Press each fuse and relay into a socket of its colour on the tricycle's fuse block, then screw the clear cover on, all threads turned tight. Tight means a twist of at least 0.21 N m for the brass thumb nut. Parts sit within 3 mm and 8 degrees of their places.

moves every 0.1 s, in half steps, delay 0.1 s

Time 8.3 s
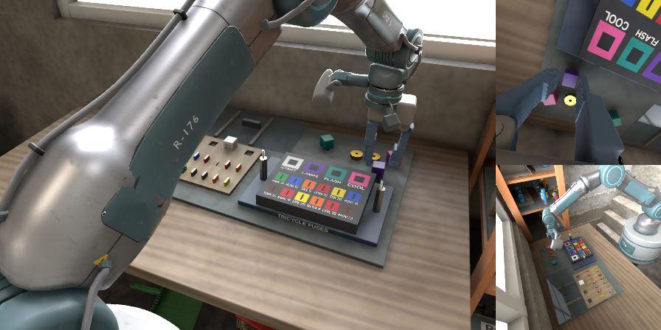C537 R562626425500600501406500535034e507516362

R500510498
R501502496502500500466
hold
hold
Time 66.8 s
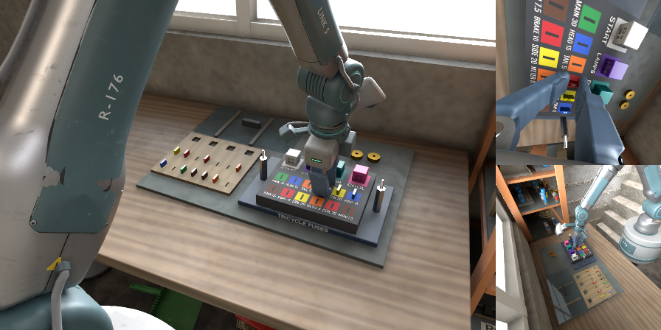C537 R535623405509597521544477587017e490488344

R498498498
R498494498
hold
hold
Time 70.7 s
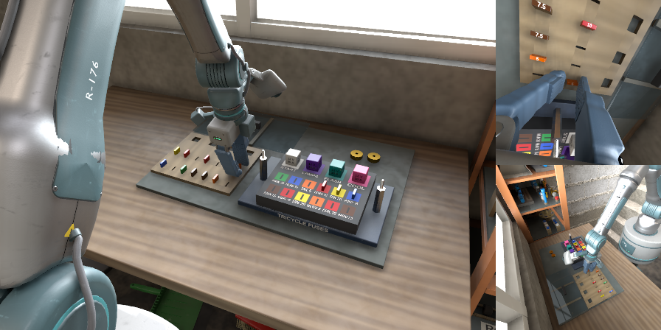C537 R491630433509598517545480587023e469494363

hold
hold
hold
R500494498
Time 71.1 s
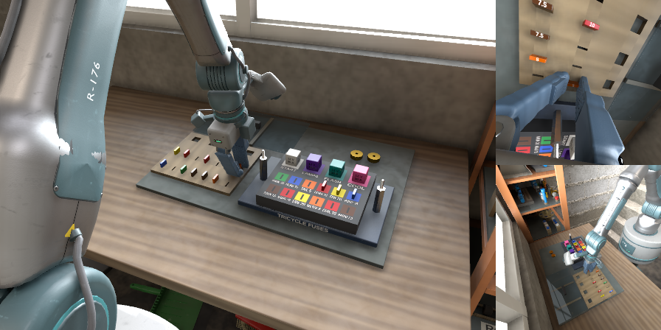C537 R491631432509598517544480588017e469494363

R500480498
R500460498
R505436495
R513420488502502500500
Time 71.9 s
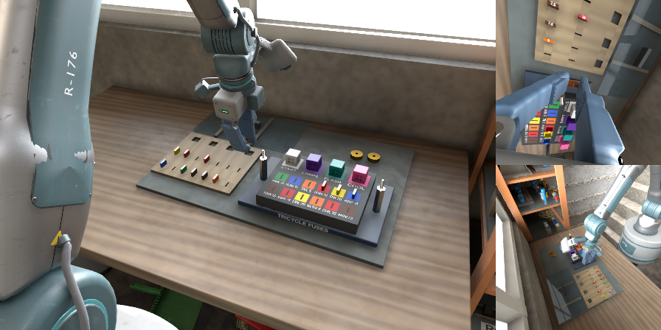C537 R499608427509598518544479587017e470482346

R598488432500500498500
R595506434
R581526443500500498500
R565538452
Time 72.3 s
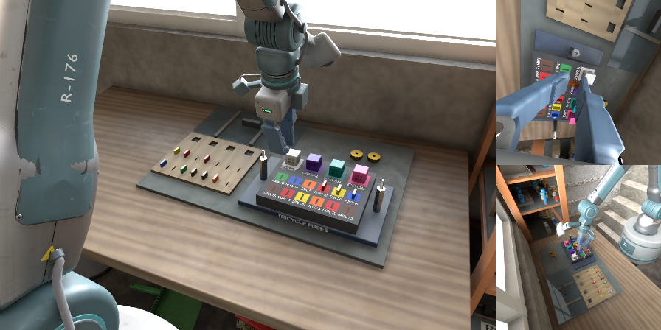C537 R519607414509598519544479587017e478481341

R543548468500500498500
R524548481
R510540492
R501528496
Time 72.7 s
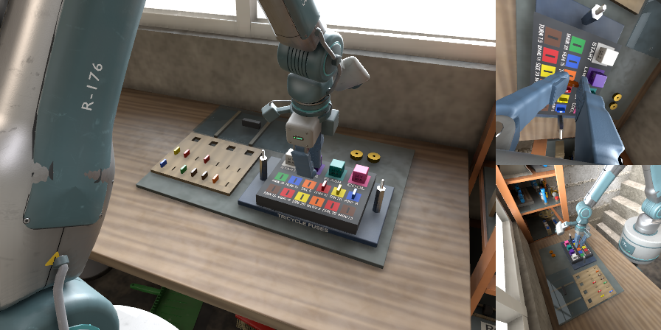C537 R528617408510598519544478587017e484485343

R496514497
hold
R498498500
hold
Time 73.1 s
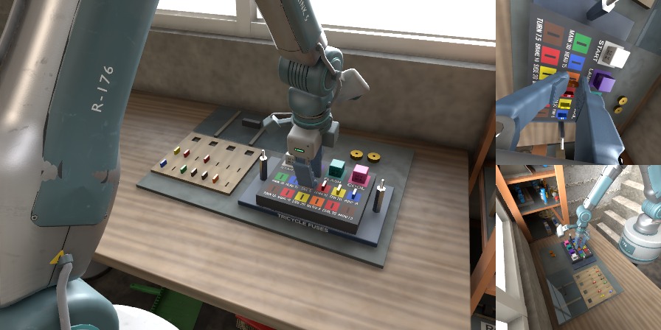C537 R528620408510598519544478587017e485486344

hold
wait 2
R496496499
hold
hold
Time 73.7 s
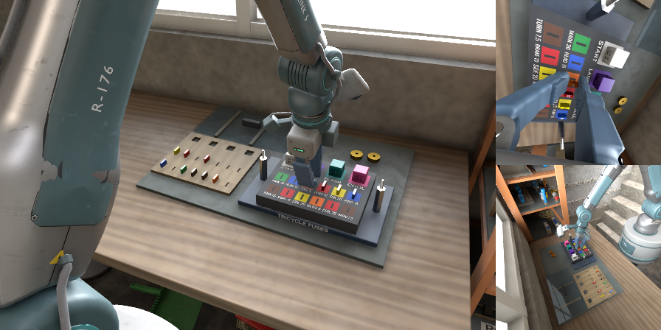C537 R528620408510598519544478587017e484486344

hold
R498502500
R498504500
R500506498502500500500
R500508498
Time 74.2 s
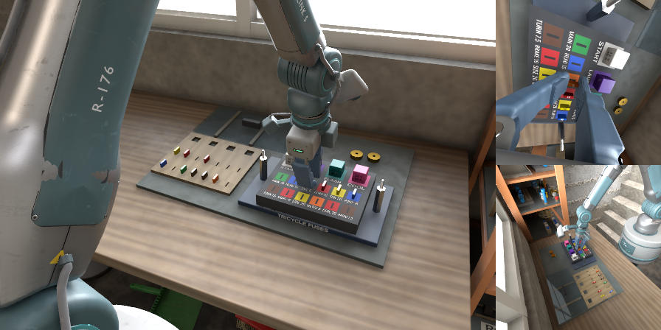C537 R527621409510598519544478587017e485486345

R498516498
R498524500
R498530500
R498536498
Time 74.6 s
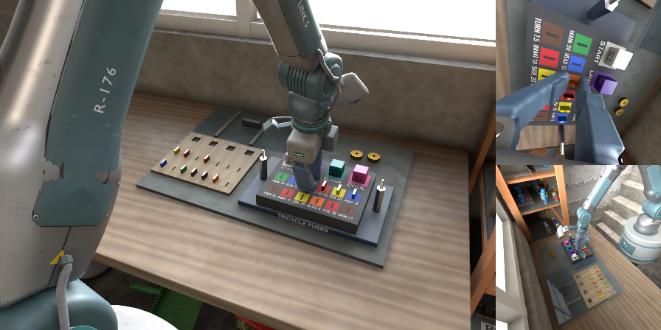C537 R528622409510597520544477587017e486487346

R498532498
hold
R498520498
R498508498
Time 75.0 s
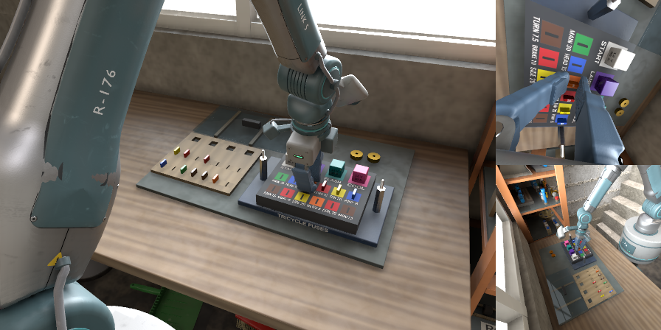C537 R528623409510597521544477587017e486488346

R498498498
R496492497
hold
hold
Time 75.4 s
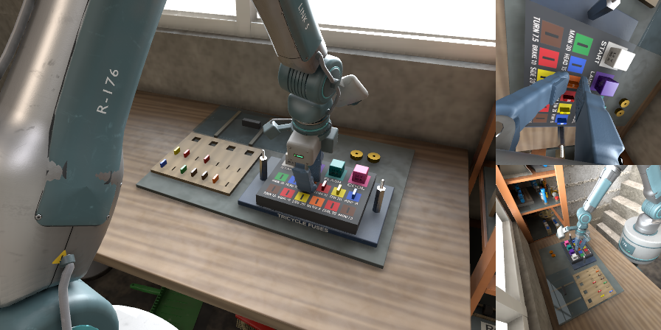C537 R528623409510597520544478587017e486487346

R498490498500500500510
R498490498500500500506
hold
hold
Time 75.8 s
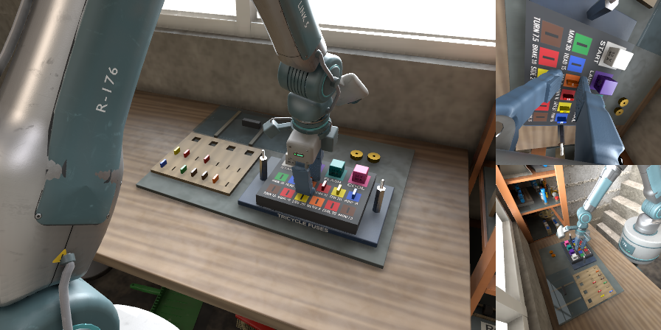C537 R528622409510597520544477587023e485486345

R496496497
R495478497
R489456496
R465436503500500500500
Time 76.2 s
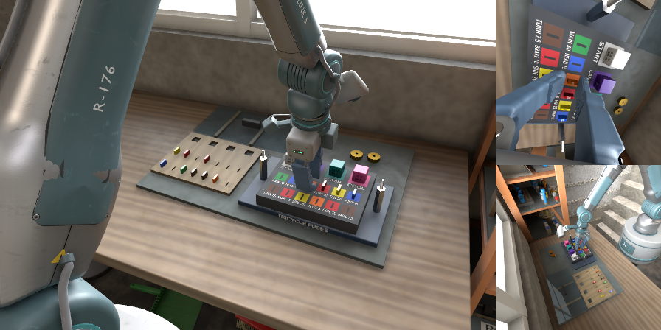C537 R527618408510597520544478587023e483484343

R436434513
R406446528498500500500
R388464536
R379480540498500502500
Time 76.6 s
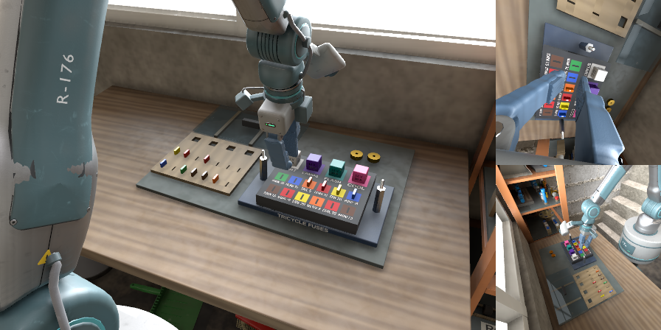C537 R510607413510598519544478587023e472479339

R377490542
R377496542
R377498544
R378500544
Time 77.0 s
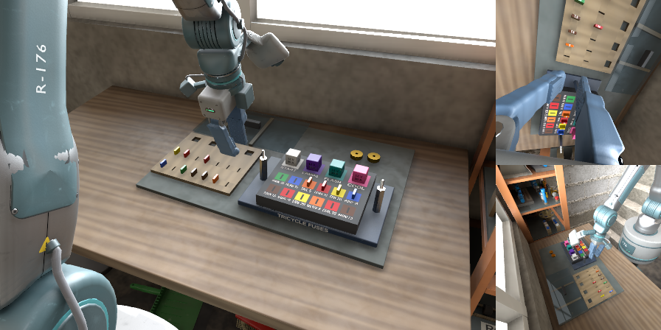C537 R485606421510598519544479587023e461478342

R378502544500500502500
R380510545
R384520545
R399536542
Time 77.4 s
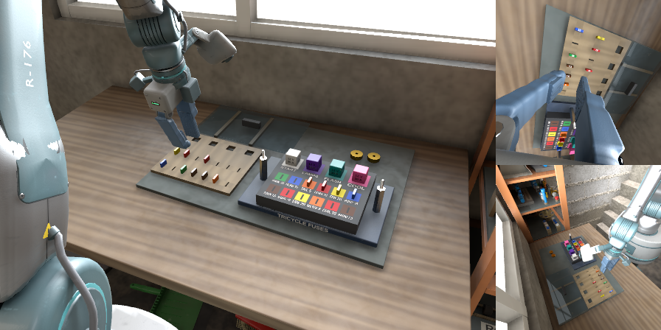C537 R460608430510598518545479587023e451481348

R419548538
R445556529500500502500
R468558524
R487550514
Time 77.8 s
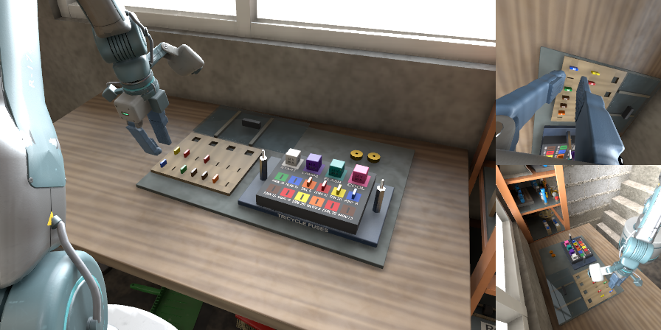C537 R447619437510598517545480587023e445488359

R496538507
R502520500
R502506498
hold
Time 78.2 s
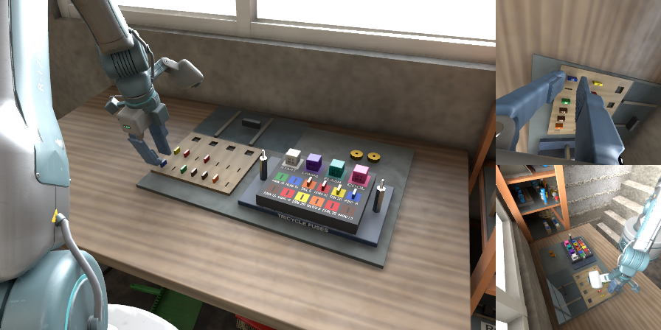C537 R447625438509598518545480587023e445491363

hold
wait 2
R503498496
hold
hold
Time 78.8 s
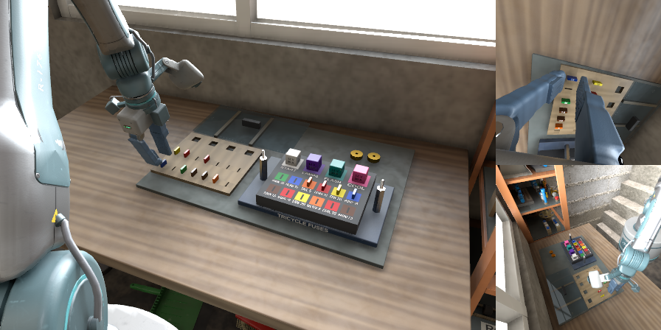C537 R447625438509598518545480587023e445491363

hold
R502510498
R502524500
R502528500
R502520500500498500500
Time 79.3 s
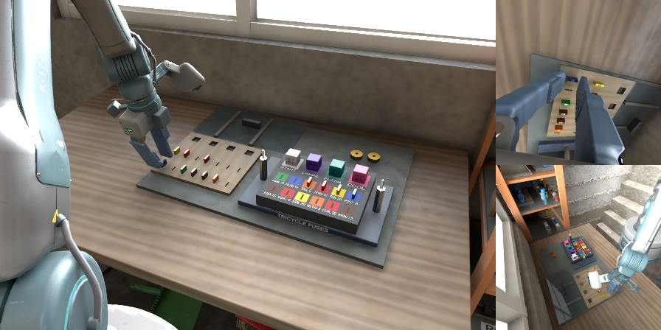C537 R447628439509598517545480587023e445494365

R500508498
R501502496500500500477
hold
hold
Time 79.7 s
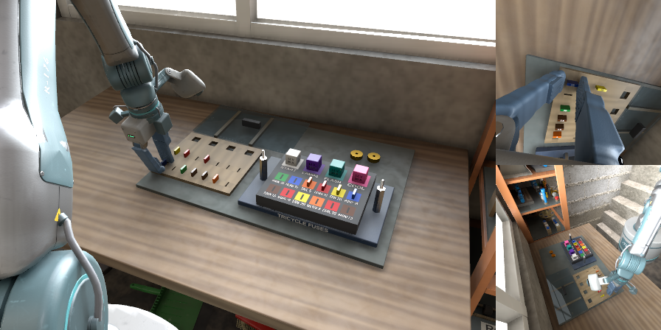C537 R447630439509598517544480588022e445494366

hold
R500498498
hold
R500494498
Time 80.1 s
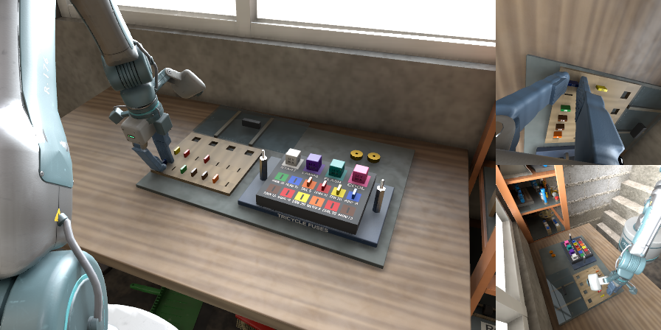C537 R447631439509598517544480588017e445494366

R500480498
R503458496
R509432494
R525414489
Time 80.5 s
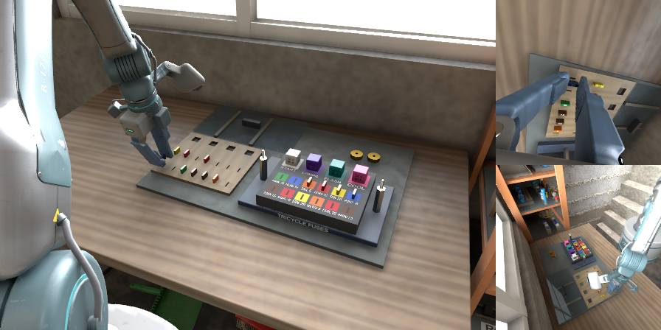C537 R448623438509598517544480588017e446491362

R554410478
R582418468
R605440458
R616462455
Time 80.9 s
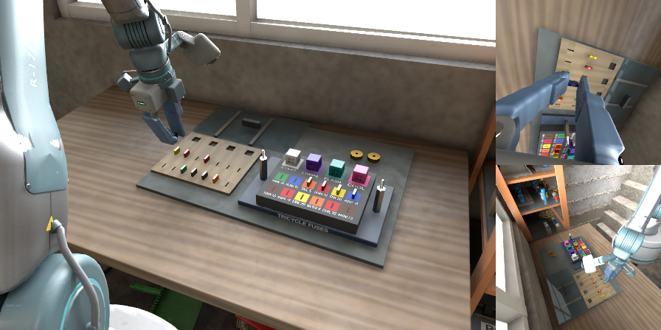C537 R463607433509598518544480588017e453482350

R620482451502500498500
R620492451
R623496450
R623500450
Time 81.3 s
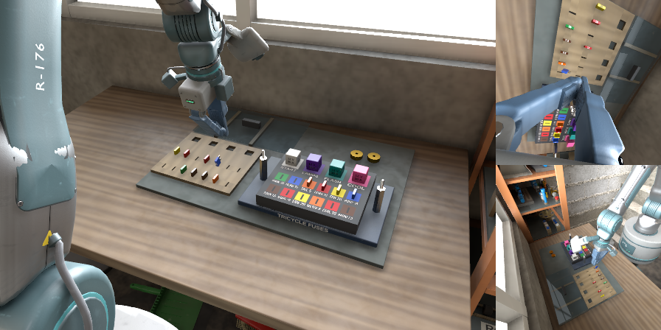C537 R488605424509598519544479587000e463479343

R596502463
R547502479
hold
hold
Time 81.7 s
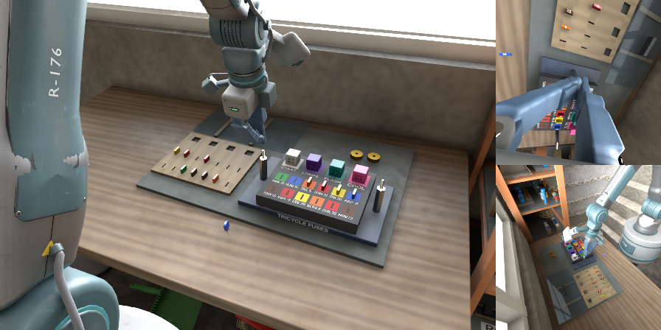C537 R500606419509598519544479587000e468479341

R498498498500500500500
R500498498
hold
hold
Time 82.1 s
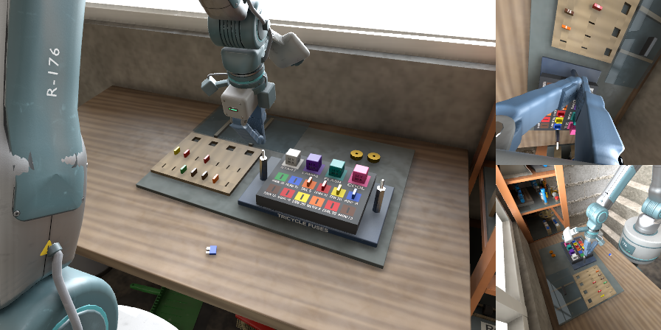C537 R500606419509598519544479587000e468479342

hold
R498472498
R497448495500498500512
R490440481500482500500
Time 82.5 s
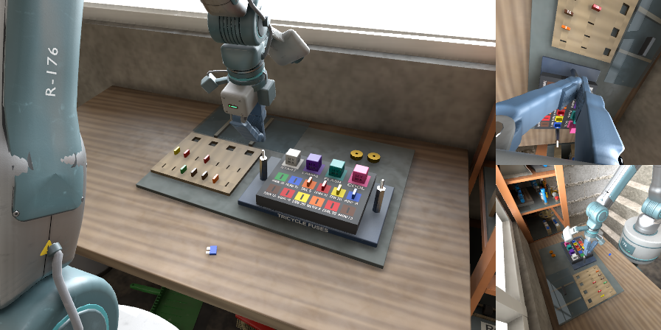C537 R500601419509598519544479588000e467477339

R479452463500464500500
R469470444500450500500
R461484433500446500500
R458494428498444502500
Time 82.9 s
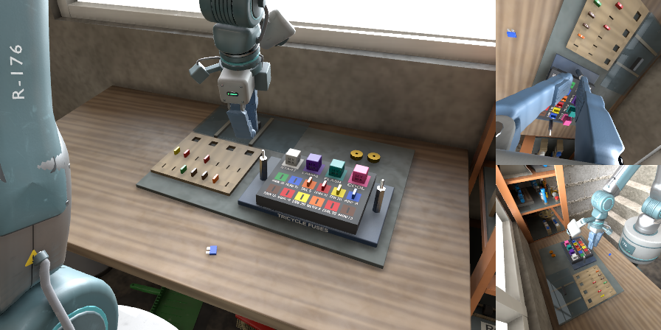C537 R495594409503598521514479597012e463472327

R458496428498442502512
R458498428500442502500
R458502426500442500500
R458512428498442500500
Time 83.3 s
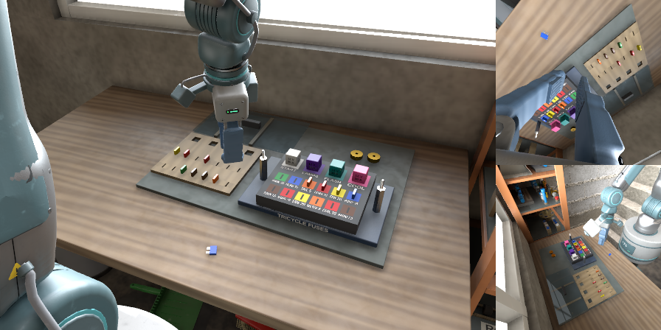C537 R486594394495598520475479594024e459469317

R459524432498442500500
R464540437498442502500
R471550445498442502500
R477560454498442500500
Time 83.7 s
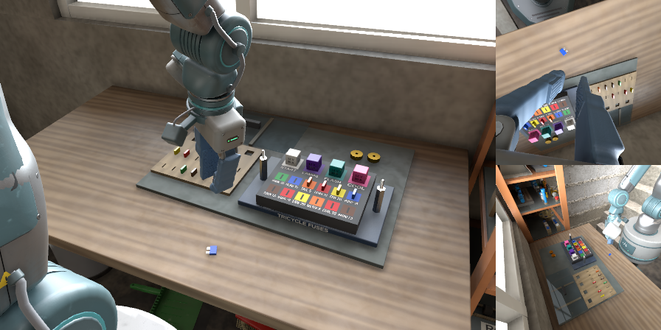C537 R479602382488598515439480576024e459468315

R479568465500442500500
R483568474500442500500
R490564481500442500500
R493558486500442500500
